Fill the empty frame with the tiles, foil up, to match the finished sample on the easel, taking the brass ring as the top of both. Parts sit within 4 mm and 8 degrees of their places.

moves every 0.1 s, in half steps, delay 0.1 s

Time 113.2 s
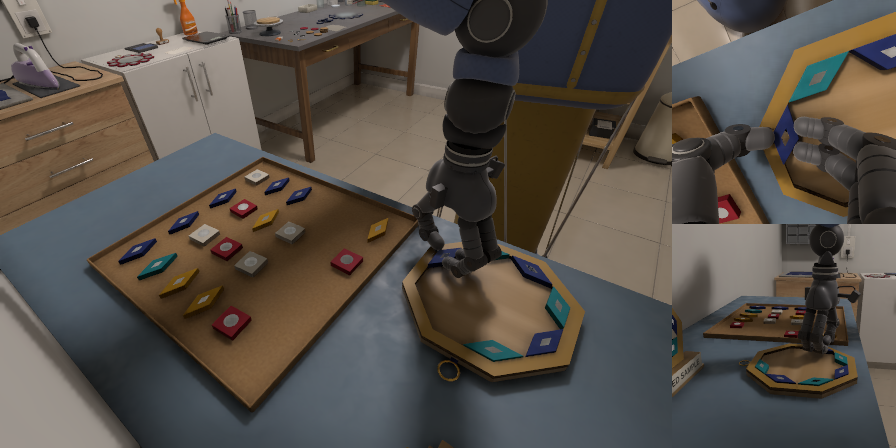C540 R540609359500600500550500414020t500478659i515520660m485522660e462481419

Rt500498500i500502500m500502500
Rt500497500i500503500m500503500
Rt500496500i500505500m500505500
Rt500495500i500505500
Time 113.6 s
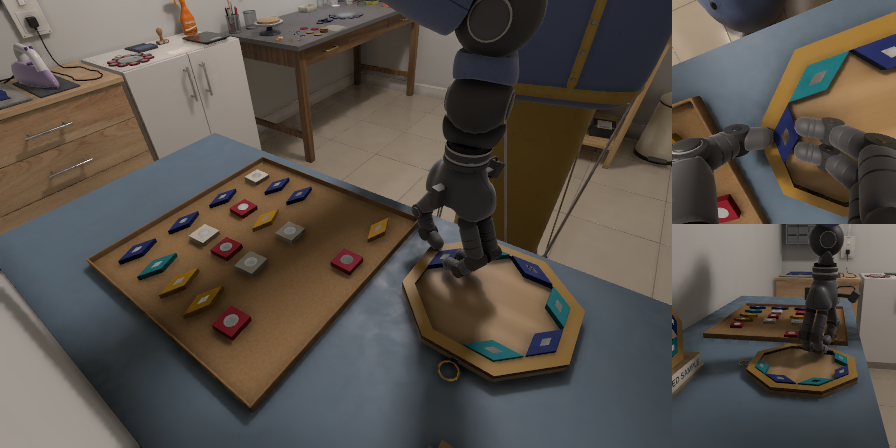C540 R540609359500600500550500414022t500477659i515520660m485523661e462481419

Rt500497500i500504500
hold
hold
hold
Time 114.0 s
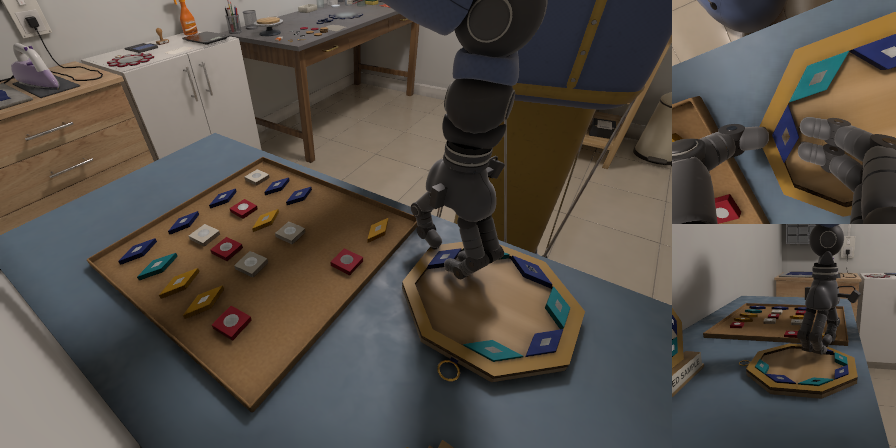C540 R540609359500600500550500414032t500472659i515526660m485527661e462481419

R502496500
R502490500
R498482502
R491476502
R473474502500498500500
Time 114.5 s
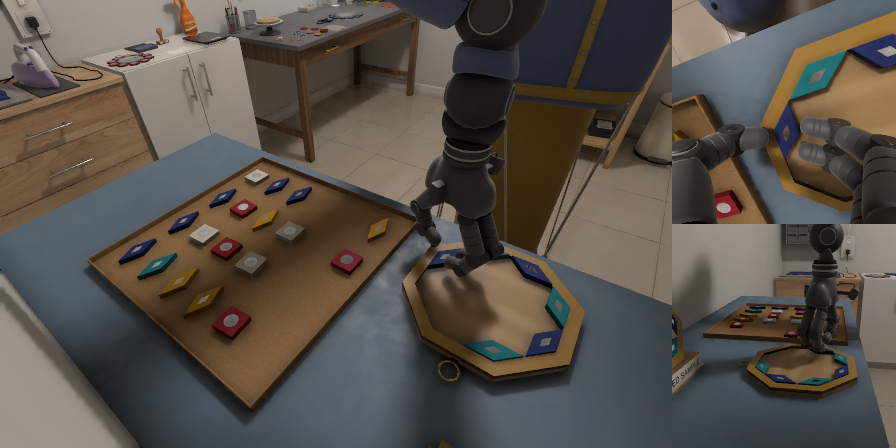C540 R540607359500600500550500414032t500472659i515526660m485527661e462480419

R451476502500494500500
R426480503500494500500e464484556
R405484502500492500500
R397488503500492500500
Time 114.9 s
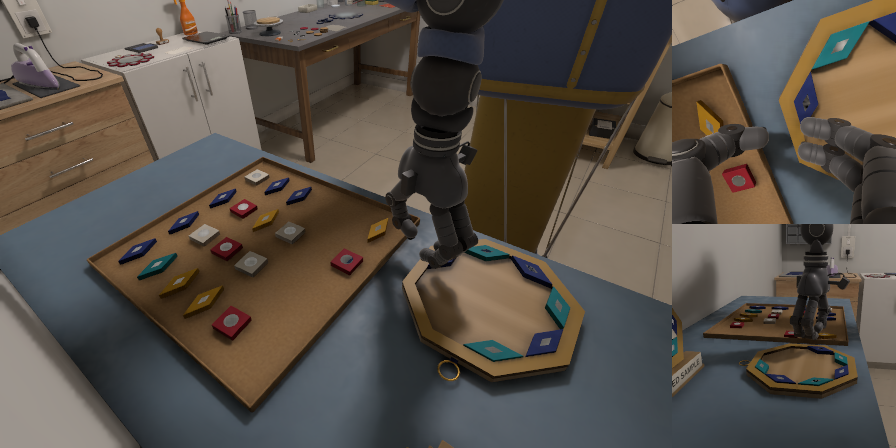C540 R527603359500600500553500415032t500472659i515526660m485527661e457477427

R395492504500492500500
R393494502500492502500e466496562
R391494503500492502500e471498557
R393494502500492502500e474500554
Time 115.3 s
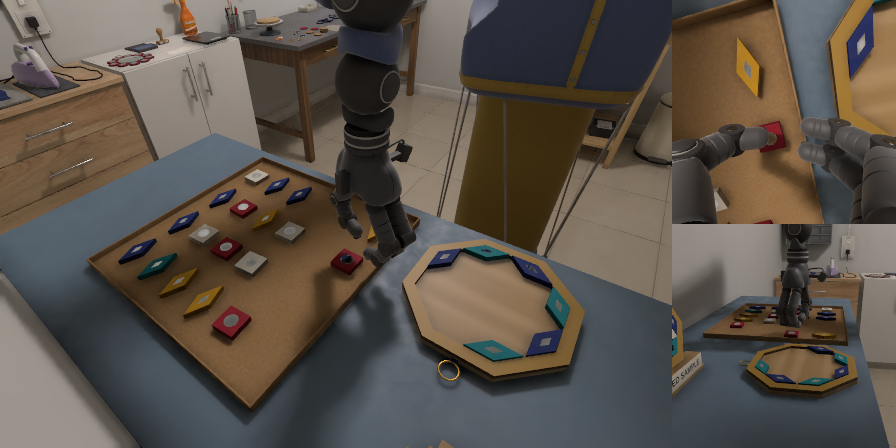C540 R504601359501600500559500419032t500472659i515526660m485527661e448476441

R395498504500492502500e477504548
R393498504500490502500e480504545
R393500504500490502500e483504539
R393500504500492502500
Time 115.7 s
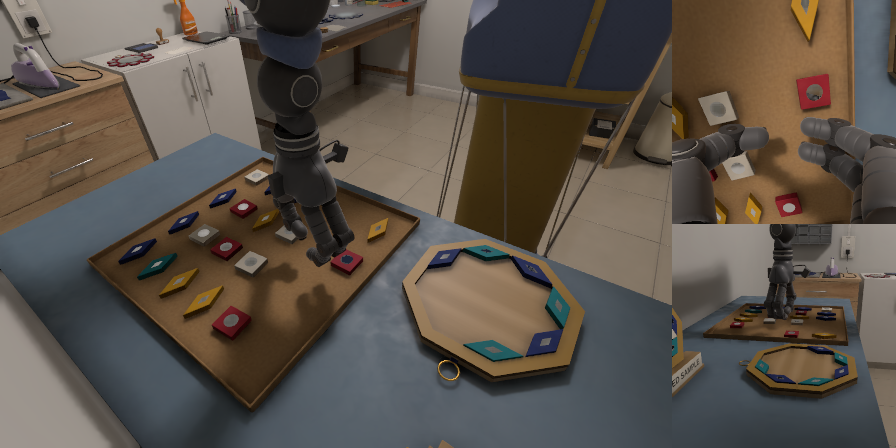C540 R481602360501600500564500423032t500472659i515526660m485527661e443476452

R395500502500492502500
R395502502502492502500
R393504504502492502500e492508517
R393504504500492502500e495502513
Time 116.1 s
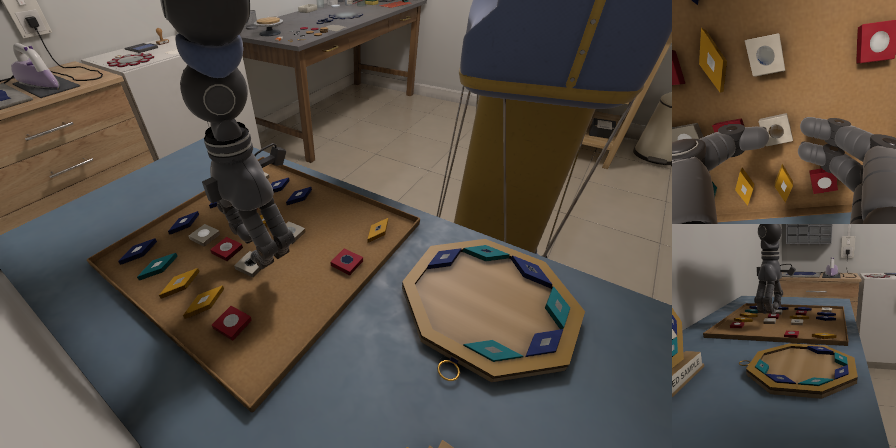C540 R458603360501600501569500427032t500472659i515526660m485527661e440477459

R393504504500492502500
R395506502500492502500
R395508502500492502500
R403510504500492502500e500514492
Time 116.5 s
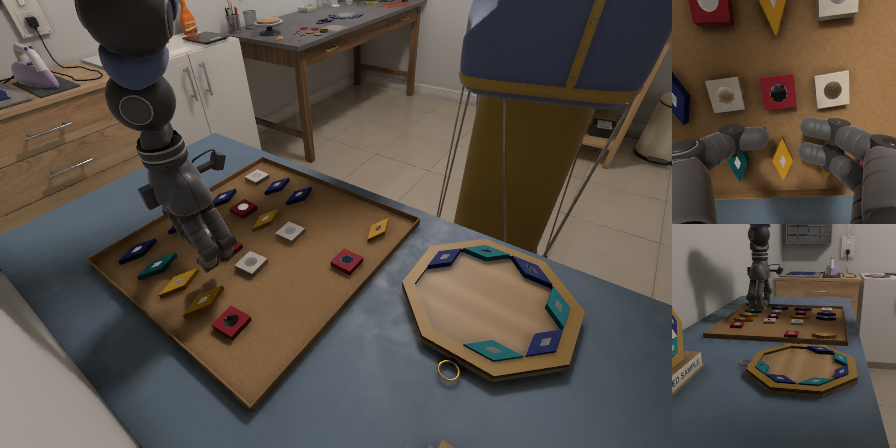C540 R435605361501600501573500432032t500472659i515526660m485527661e439478462

R416512503500492502500e502510488
R436512501e501520488
R457512501499496504500e495538493
R473514502e495538497
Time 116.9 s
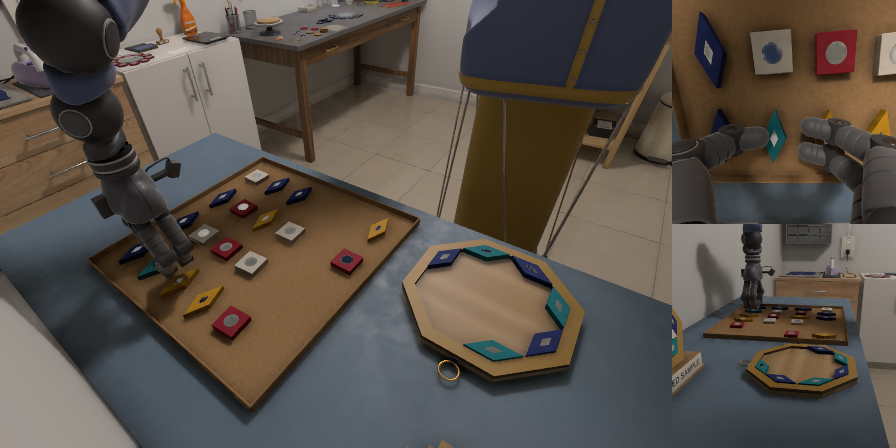C540 R418608361501600500576500435032t500472659i515526660m485527661e439480461

R487512501
R498508502
R502504500
hold
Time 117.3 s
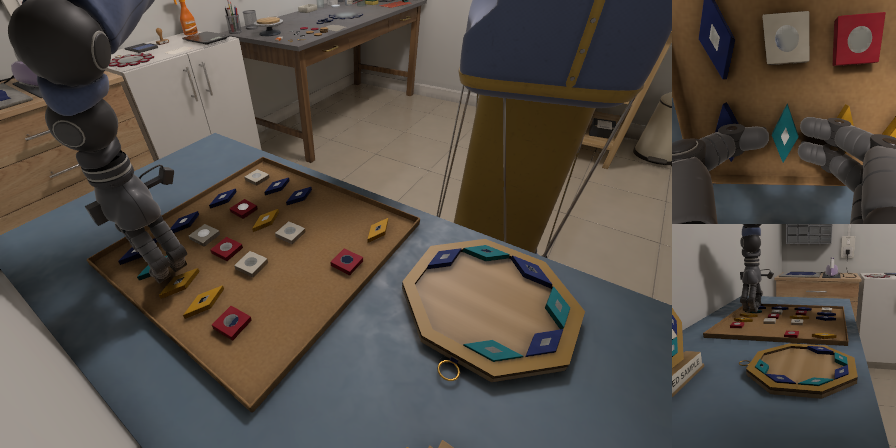C540 R415611361500600500577500436032t500472659i515526660m485527661e439485461

hold
R502498500
hold
hold
hold
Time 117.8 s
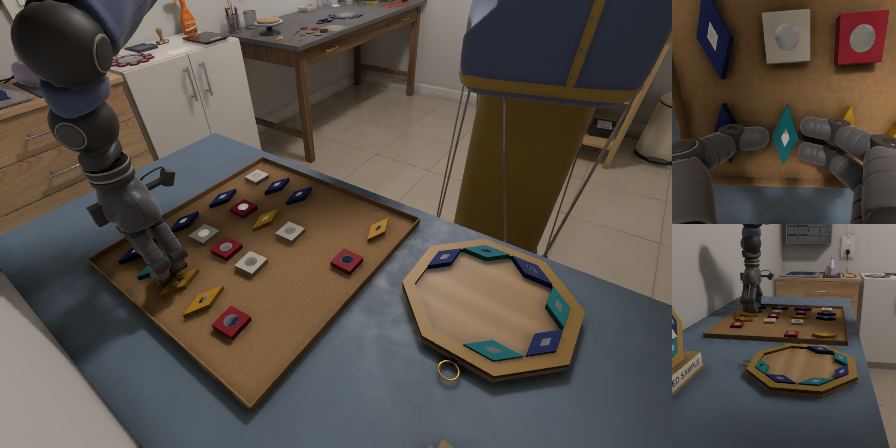C540 R415611361500600500577500436032t500472659i515526660m485527661e439485461

Rt500507500i500495500m500494500
hold
Ri500495500m500494500
Rt500503500i500495500m500496500
Rt500501498i500498499m500497498
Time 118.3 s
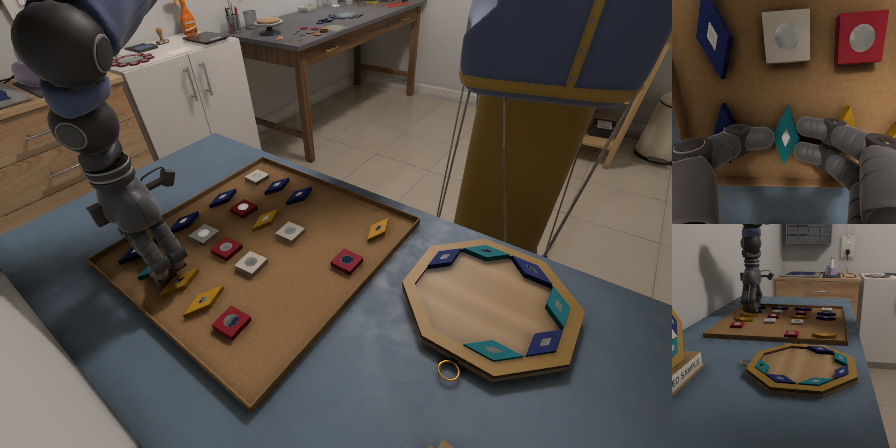C540 R415611361500600500577500436022t500478659i515522660m485522661e439485461

hold
R504494501t500504497i500497498m500494497
R504488501
R512480501500498500500t500505498i500497499
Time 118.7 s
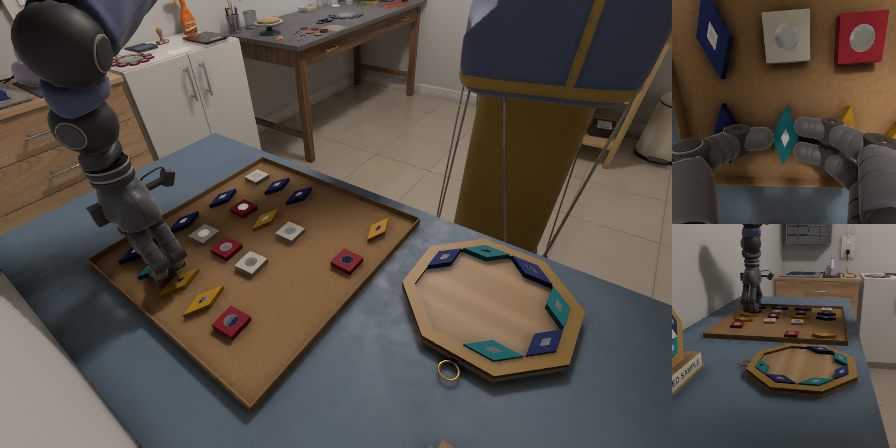C540 R415611361500600500577500436021t500478658i515520659m485522660e439485461

R523476499i500496499m500494498
R540472494500496500500t500506497m500493497
R561474492500494500500t500507497
R580476488500492500500i500495498m500492497e506486493
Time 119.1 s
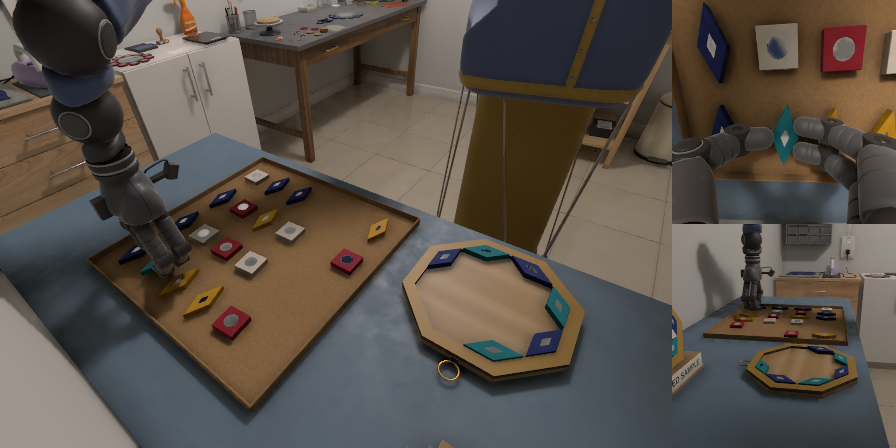C540 R419607360500600500578500437020t500478659i515519660m485521661e438483462

R597480488500490498500t500508497
R608480484500488498500t500507497
R610484484500488498500i500496498m500493497
R612488485500488500500t500505497i500497498m500494497e513490470
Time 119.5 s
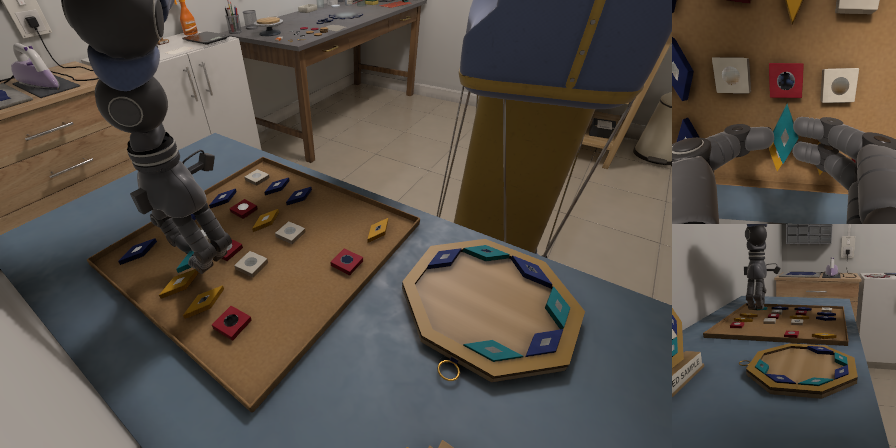C540 R438603358500600500582500443020t500478659i515519660m485521661e439480461

R610488484500488500500
R612488483500488498500i500497499m500495498
R612490483500488498500t500504498i500498499
R610494484500488498500e517498457
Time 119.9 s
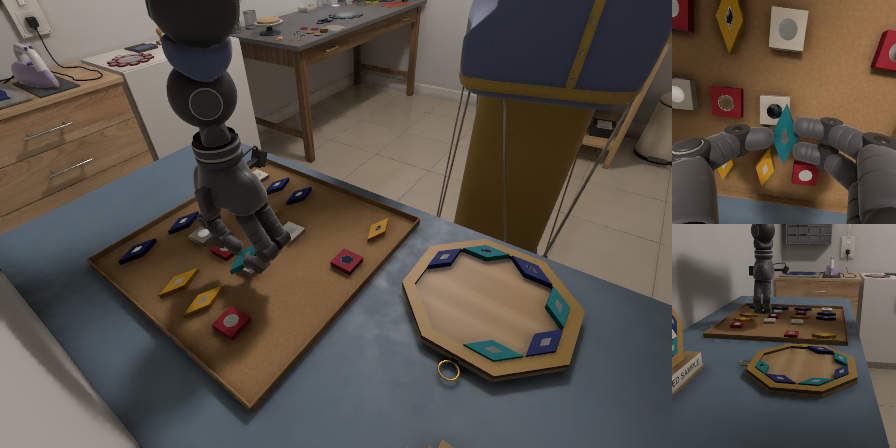C540 R461601354499600500587500450020t500478659i515519659m485521661e442478455

R612494485500486498500e520496453
R612494485500488498500e523498450
R612498485500488498500e525500448
R610498484500488500500
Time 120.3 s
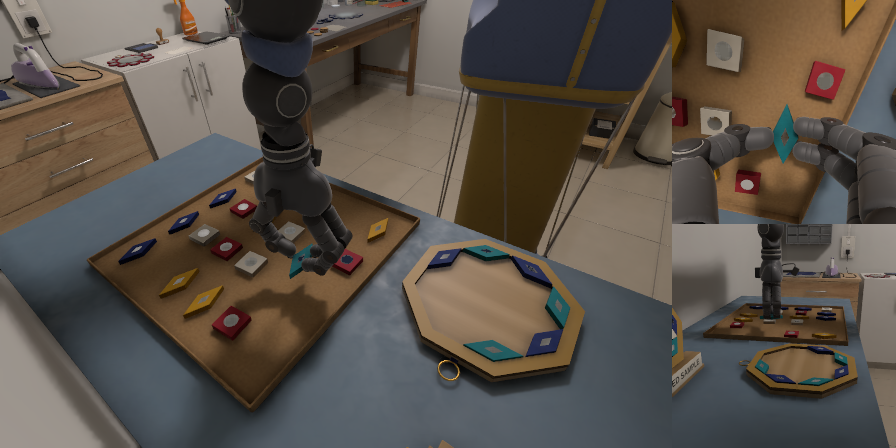C540 R484601351500600500591500458020t500478659i515519660m485521661e446476445

R610498484500488500500
R612500483500488498500
R610502484500488498500e535504440
R603504485500488498500e540502439
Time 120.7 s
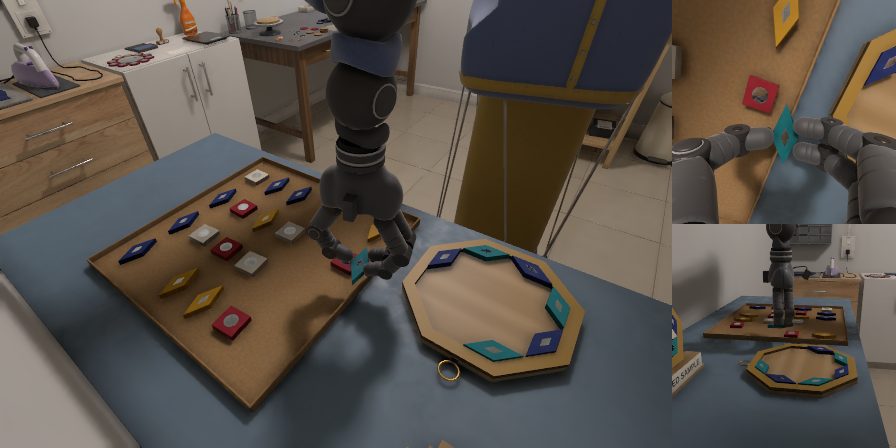C540 R507601347500600500594500466020t500478659i515519660m485521661e453476433

R590506488500490500500
R570510490500492500500
R550512494498494498500
R531512496
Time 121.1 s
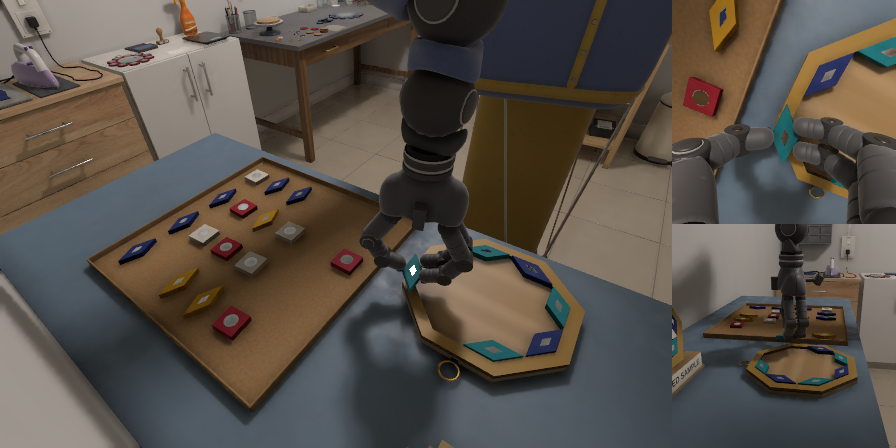C540 R525603345499600500596501473020t500478659i515519660m485521661e461477421

R516508499t500505498
R508504500
R504502501i500497499
hold
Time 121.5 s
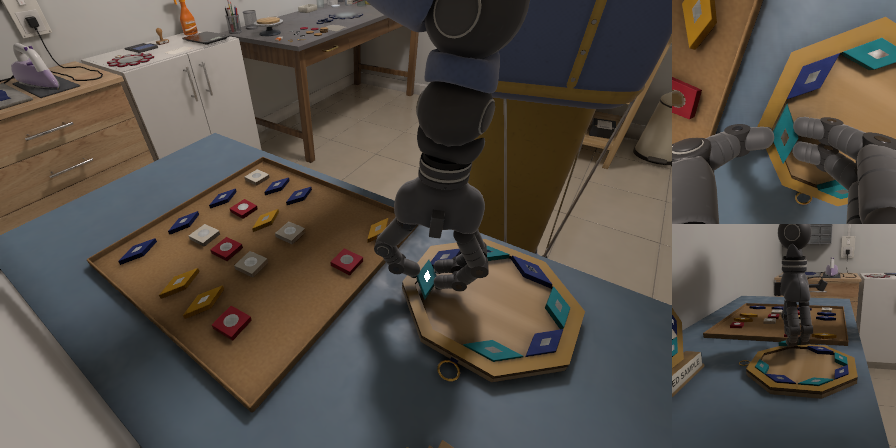C540 R529605344500600500597499475020t500478659i515519660m485521661e462479419

Rt500504498i500498499
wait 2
R504498501
R504500501
R503504503500500502500
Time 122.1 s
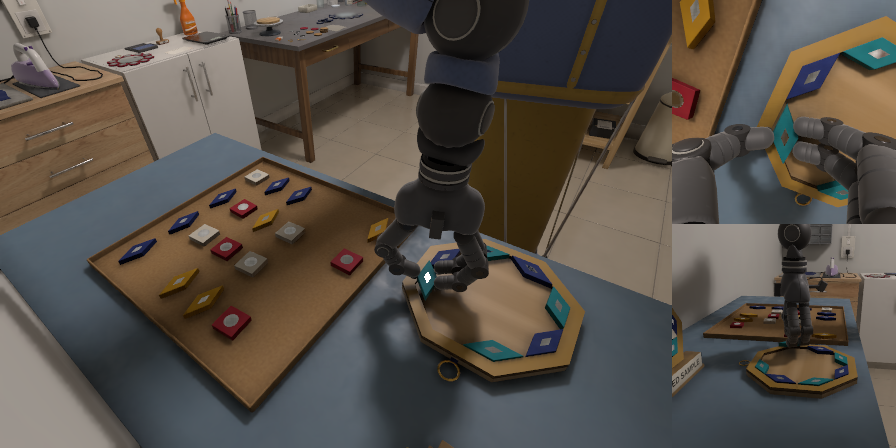C540 R529606344501600500597499475020t500478659i515519660m485521661e462479419

R502506502
R502508500
R502508500
R502506500
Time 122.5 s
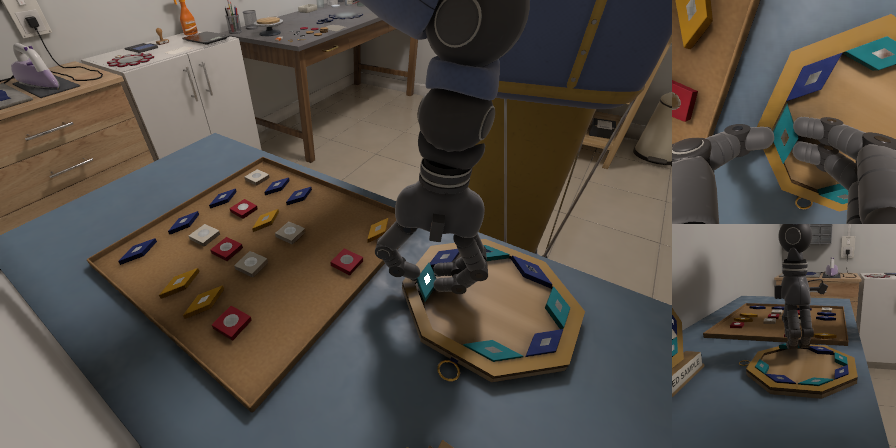C540 R530607344500600500597500475020t500478659i515519660m485521661e463480418

R502504500
hold
R500498502
hold
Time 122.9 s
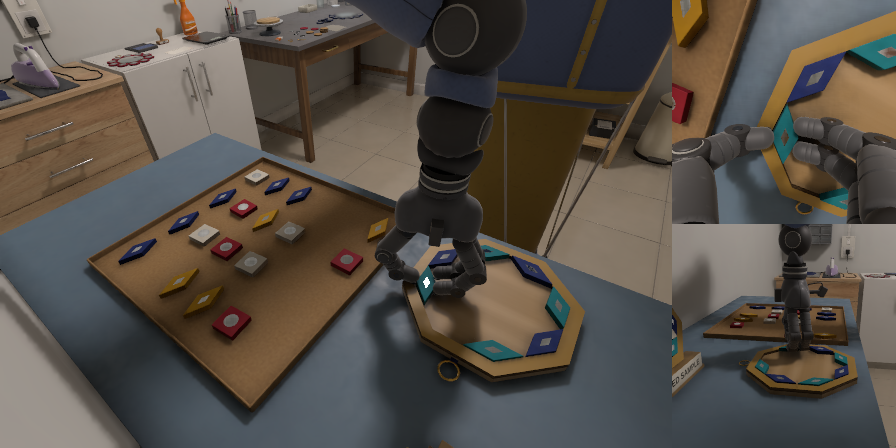C540 R529609344500600500597500475020t500478659i515519660m485521661e463481418

R500498502
hold
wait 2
Rt500502499i500499500m500498499
Rt500501500i500499500m500499500
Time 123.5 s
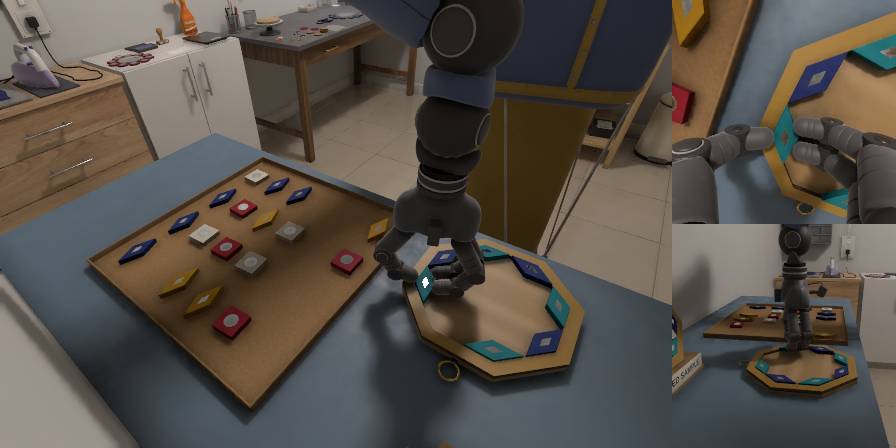C540 R529609344500600500597500475020t500478659i515519660m485521661e462481418

Rt500498500i500502500m500502500
Rt500497500i500503500m500503500
Rt500495500i500505500m500505500
Rt500495499i500506500m500505499
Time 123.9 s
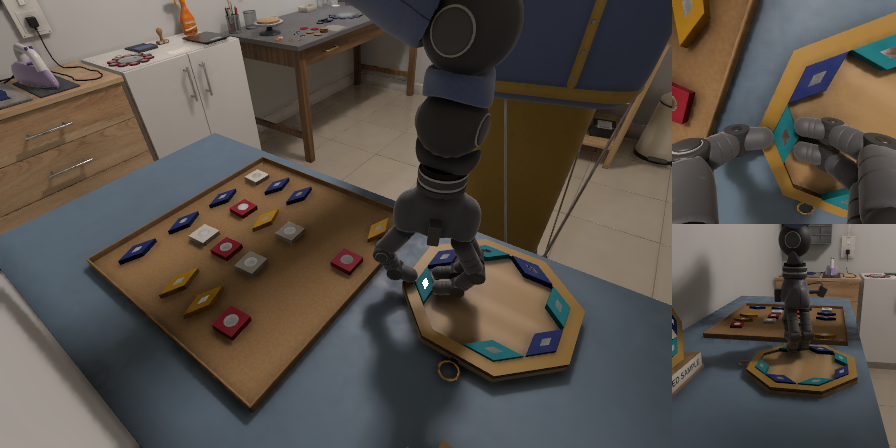C540 R529609344500600500597500475023t500476659i515521660m485523661e462481418

Rm500503499
hold
Rt500500501
Rt500501500
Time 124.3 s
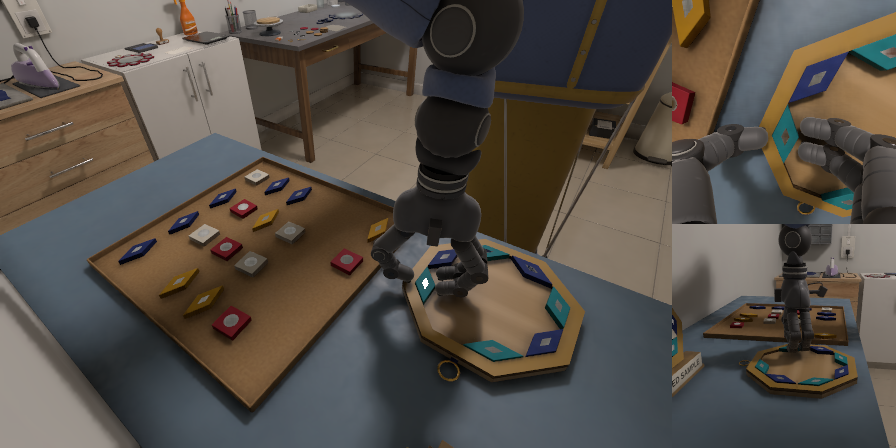C540 R529609344500600500597500475033t500471658i515526660m485527660e462481418

R502494500t500501500
R502490500
R499482504e502488502
R496474509502502500500
R485472521500504500500
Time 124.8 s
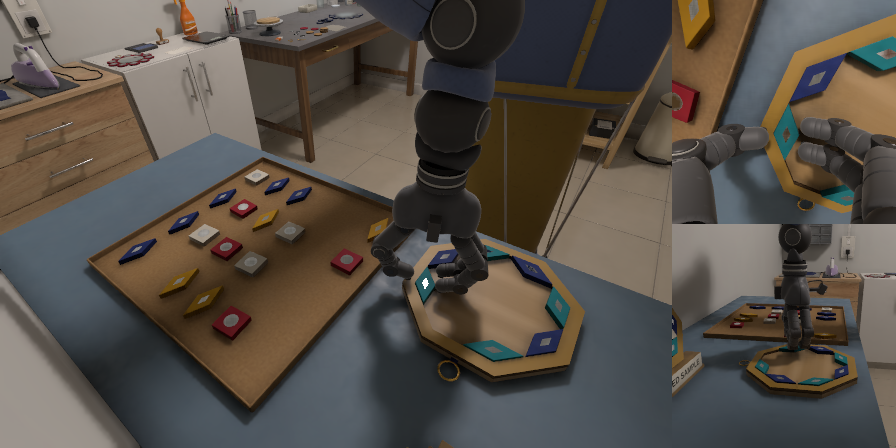C540 R528607345500600500597500474032t500472658i515526660m485527660e462480419

R471474539500508500500
R455478558500512500500
R444482572500514500500e451496577
R438490579500516500500e449498587
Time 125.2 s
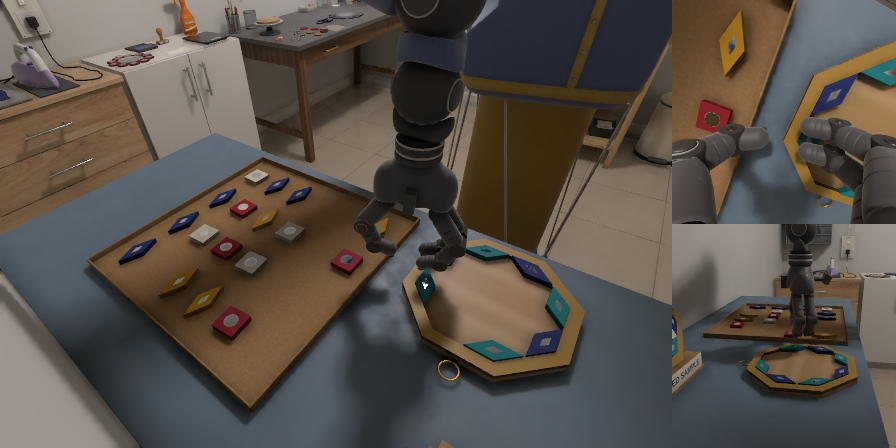C540 R523602352500600500595500469032t500472658i515527660m485527660e456477428

R438494581502518500500e450500590
R436496582502518500500
R436498582502516500500
R436502582502516500500
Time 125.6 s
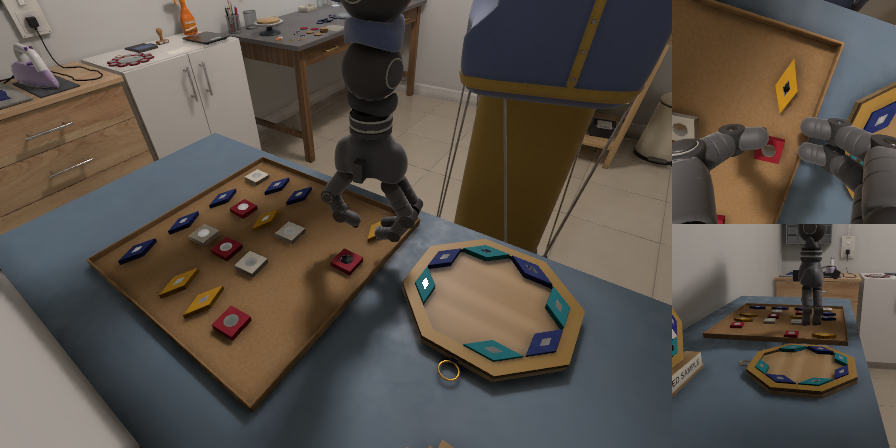C540 R507601371500600499590500457032t500472659i515527660m485527660e446476447

R436502582502518500500e462512602
R436502580500518500500e468514604
R438504581502516500500e469516606
R438508581502516500500e473520607
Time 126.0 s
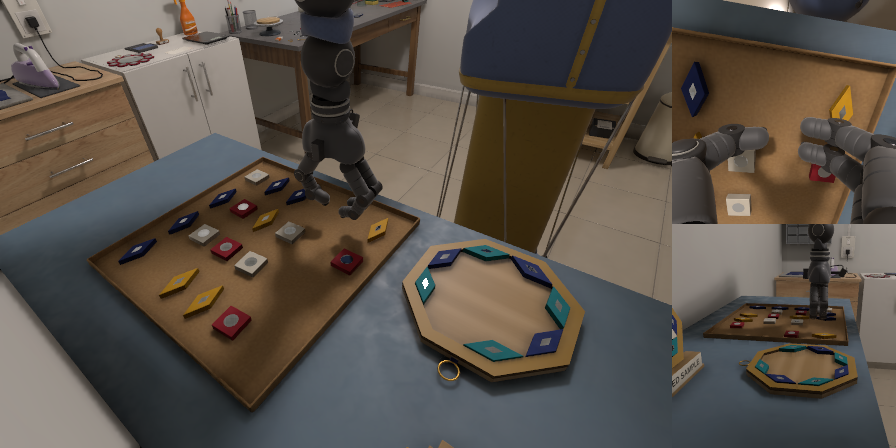C540 R494602386500600500585500447032t500472659i515527660m485527660e437479469

R436512580502516500500e477526610
R441514573500516502500e482528603
R449516565502514502500e488524585
R463518551502510502500e492520566
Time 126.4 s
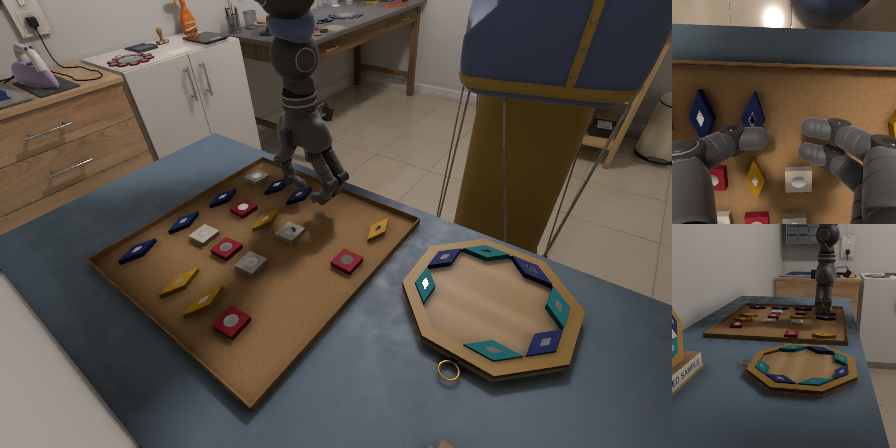C540 R480605404500600499577499436032t500472659i515527660m485527660e432484492

R475518533502508500500e494518546
R488514520
R494512509
R499508504
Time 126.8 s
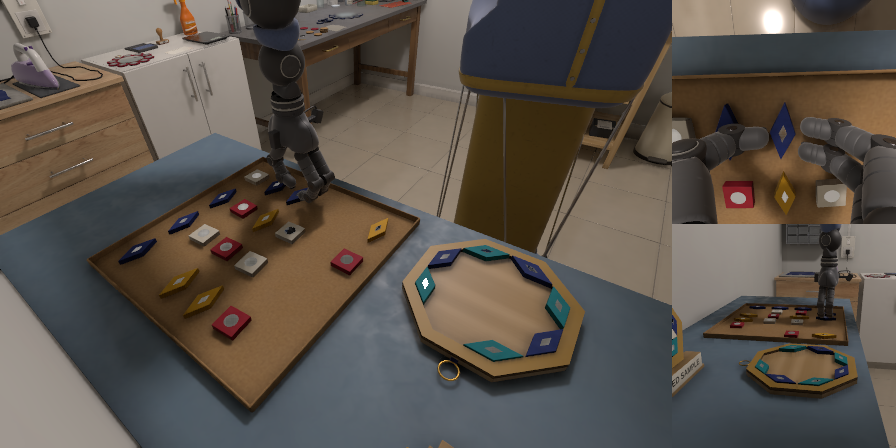C540 R474609410501600500574500433032t500472659i515527660m485527660e431487501

R502506502
hold
R502500500
hold
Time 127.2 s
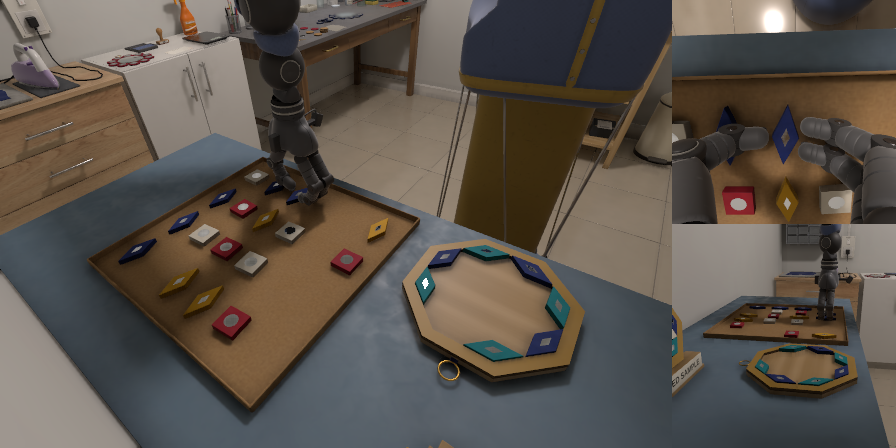C540 R474611411500600501574500433032t500472659i515527660m485527660e431488502

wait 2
Rt500505500i500495500m500495500
hold
Ri500495500m500495500
Rt500503500i500495500m500495500
hold
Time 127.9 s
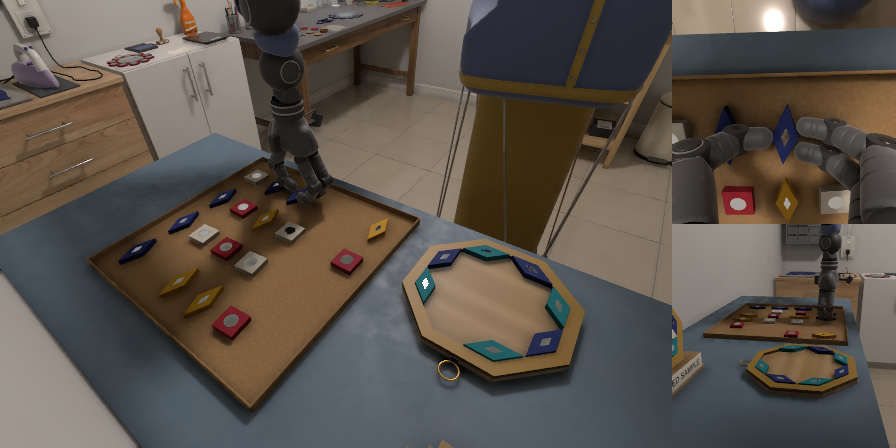C540 R474611411500600501574500433024t500476658i515522660m485523660e431488501

Rt500498500i500501500m500499500
Rt500502498i500498499m500496498
Rt500507496i500494497m500493496
R504494501t500509496i500493497m500492496
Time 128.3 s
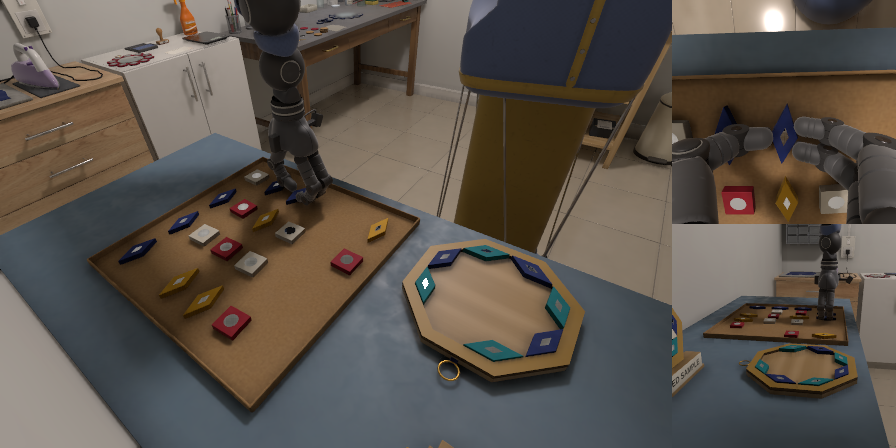C540 R474611411500600501574500433021t500477658i515519659m485520660e431488501

R504488499
R508482493500498502500t500506497i500496499m500494498
R514476483500492502500
R525474469500486500500t500505497m500495498
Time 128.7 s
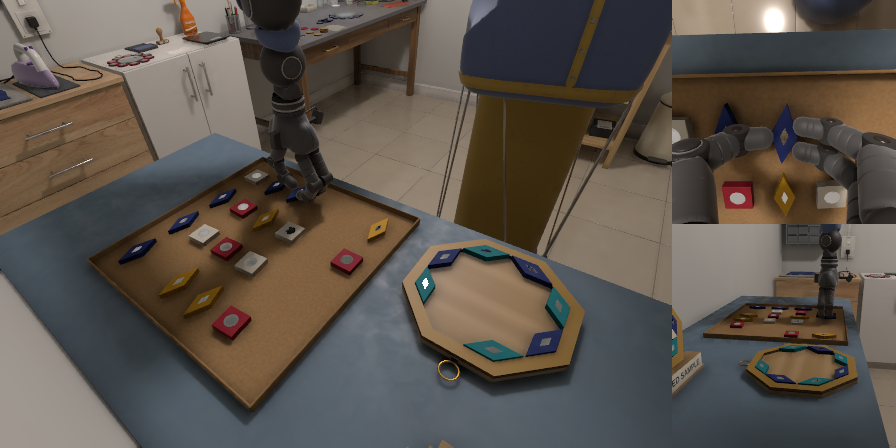C540 R475609410500600500575500434020t500477659i515519660m485520660e431487501

R535474452500480500500i500497499e505478446
R546476436500472500500t500504498e510474422
R555478422500466500500m500496498e514476407
R561480413500462500500e520480394
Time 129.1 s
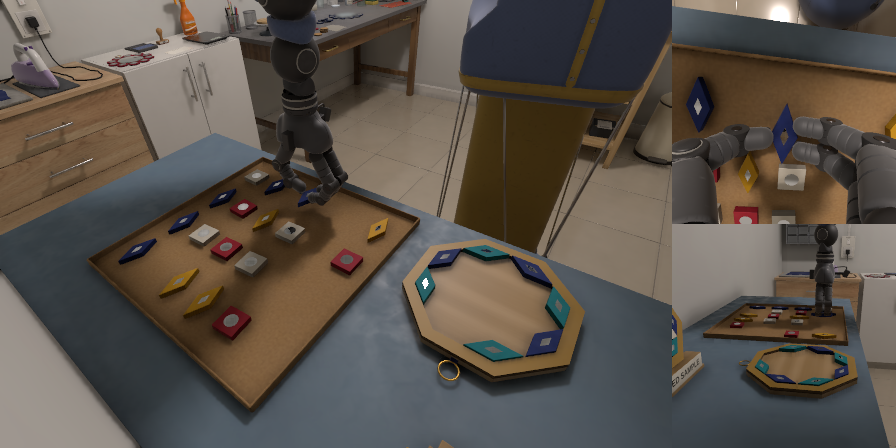C540 R482604398500600500585500448020t500477659i515519660m485520661e433483489

R561484413500462500500i500498499e524482395
R561488413498462500500e530482398
R563490413498462500500t500503498
R561490413500462500500
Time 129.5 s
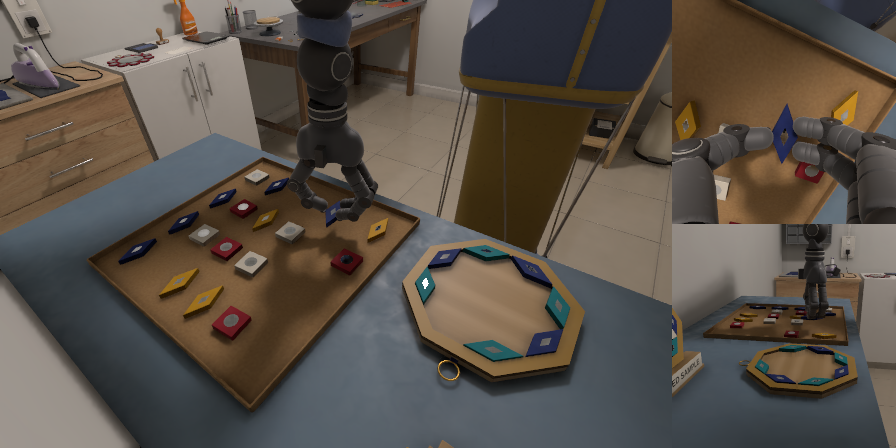C540 R495602380500600500596500473020t500477659i515519660m485520661e438477466

R561492413500462500500
R561494413498462500500e542490409
R561494415498462500500t500504498i500497499
R561494413498462500500t500505498m500495498
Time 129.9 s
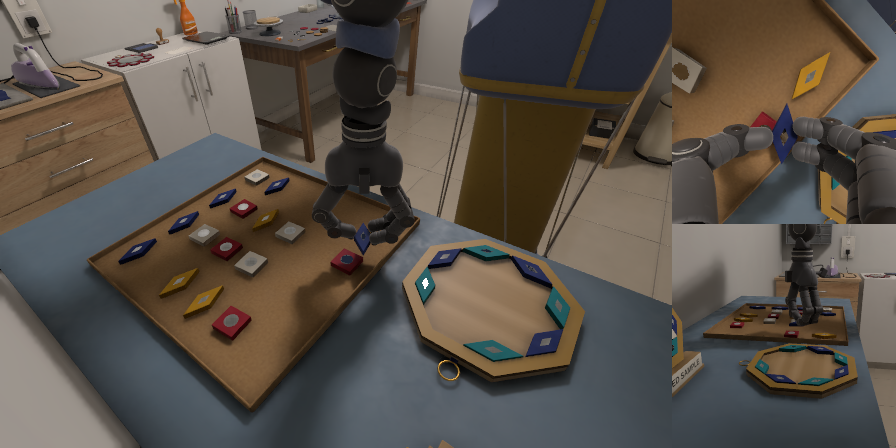C540 R506601363500600500600500497020t500477659i515519660m485520660e447475444

R563498413498462500500i500497498
R561500413498462500500e557498414
R561502413500462500500
R559502416498464500500
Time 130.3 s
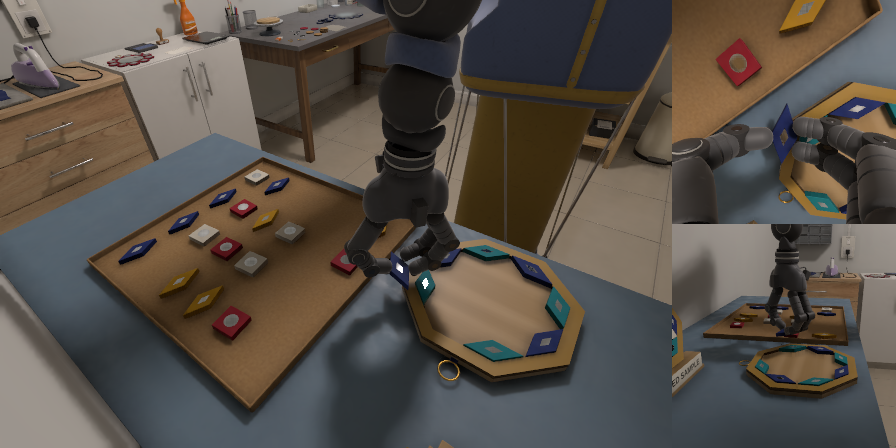C540 R520601343500600500596500528020t500477659i515518660m485520660e459474425

R552508429498470500500
R540508445498476500500
R529512461498482502500
R519512477498490502500t500504498i500497499m500496498
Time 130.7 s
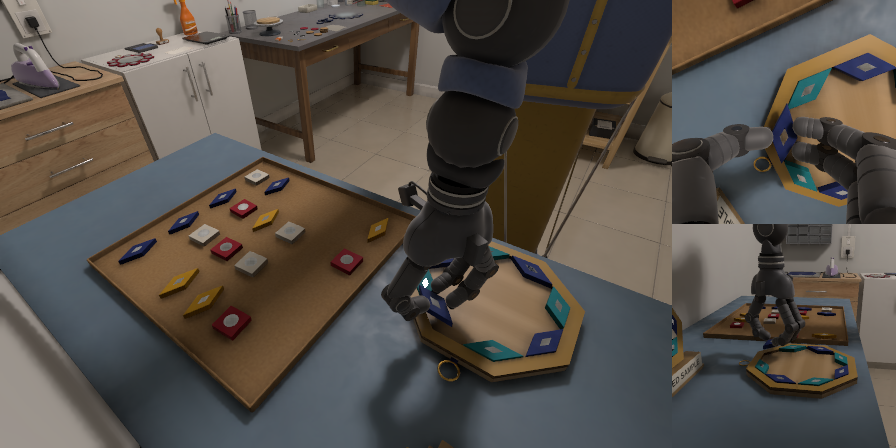C540 R529603330501600501589499546020t500477659i515518659m485520660e470474411

R510510490498496500500i500498499e511504488
R505506497498498500500m500497499e506506493
R502502498
hold
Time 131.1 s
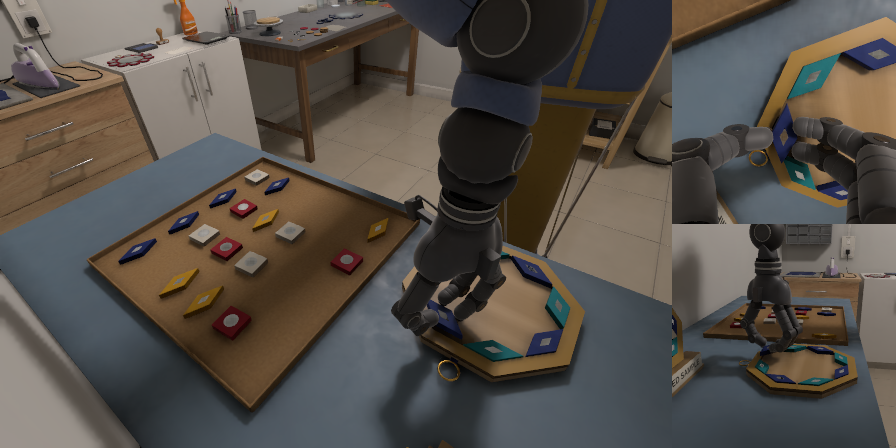C540 R531606326500600500586500551020t500477659i515518659m485520661e474475407

hold
hold
R504498501500498500500
R504498501500496500500
R504502501
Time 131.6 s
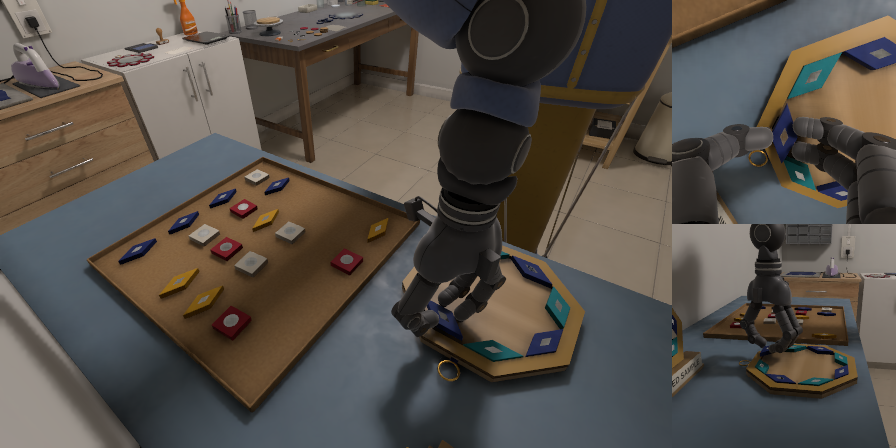C540 R531606326500600500586500551020t500477659i515519659m485520661e473475407

R504506501
R502508502
R502508502
R502506500
